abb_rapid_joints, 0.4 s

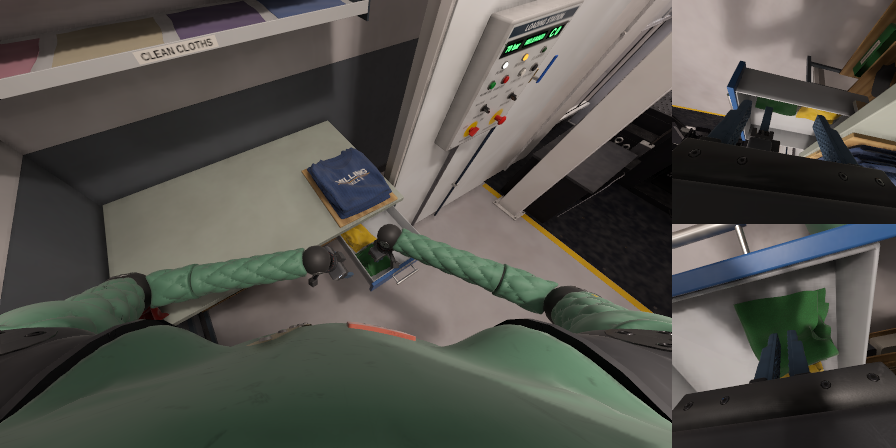R joints 20 43 -63 108 37 -77 26, 516 -189 750, 1 2 -100, -53 85 1, 11. L joints 26 38 -79 123 20 -62 24, 444 -30 856, 26 -43 -87, 85 53 0, 80. Torso joints 921. Base. Head 0 58. Camera 129 -2 1666, 52 0 -85, 0 -100 0
T_ROB_R: MoveAbsJ [20.2,43.4,-63.4,107.8,37.2,-77.3,25.8], vmax, fine, tool0;
T_ROB_R: g_MoveTo 10.9;
T_ROB_L: MoveAbsJ [25.9,38.0,-78.8,122.8,20.2,-62.0,24.5], vmax, fine, tool0;
T_ROB_L: g_MoveTo 80.0;
Set_torso [921.3];
Set_base [0.0,0.0,0.0];
Set_head [-0.1,58.0];

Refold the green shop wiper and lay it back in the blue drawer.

T_ROB_R: MoveAbsJ [20.0,42.6,-64.7,104.0,36.1,-74.7,25.0], vmax, fine, tool0;
T_ROB_R: g_MoveTo 5.3;
Set_head [-0.2,57.9];
